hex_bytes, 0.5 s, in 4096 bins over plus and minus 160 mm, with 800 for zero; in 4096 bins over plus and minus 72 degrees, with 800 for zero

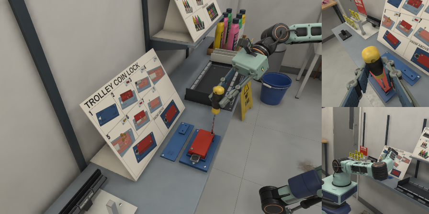R 178 418 585, -69 54 -49, -58 1 82, 32. Camera 615, -2 61 79, 100 3 0

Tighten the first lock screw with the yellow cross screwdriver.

8FC80477780C7FE7F8FFB
